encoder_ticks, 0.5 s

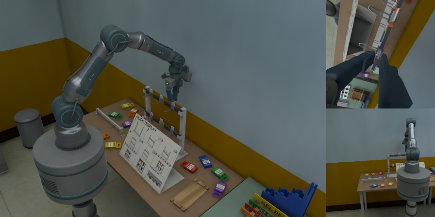R joints 30 35 88 1 57 74, 555 -301 404, 1 2 -100, 97 -26 1, 16. Torso joints 349. Base. Camera -685 -928 1240, 73 41 -55, 50 -87 1
2393,2445,3051,2064,2692,2888,16,349,0,0,2048

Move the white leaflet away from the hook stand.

2426,2460,2987,2089,2828,2455,21,349,0,0,2048
